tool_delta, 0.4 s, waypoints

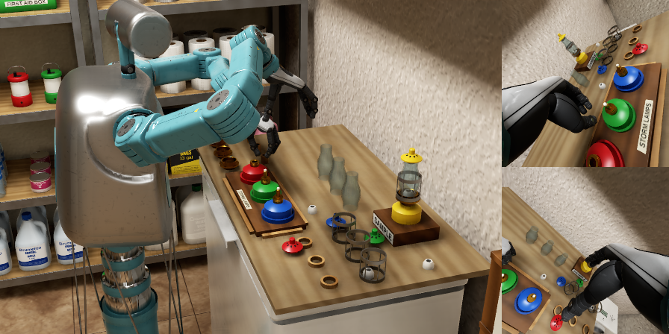R 81 611 1556, 0 100 0, 97 0 26, 96, tips 15 -12 123, 21 106 124, 4 106 125. L 16 796 1734, 5 100 -1, -93 4 36, 15, tips 16 -32 124, 21 -62 125, 4 -62 125. Base. Camera 957, -1 44 90, 100 2 0

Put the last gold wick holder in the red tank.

R500500500t500500500i500500500m500500500 L352575513498500486501t500501500i500500500m500499500 B500500500
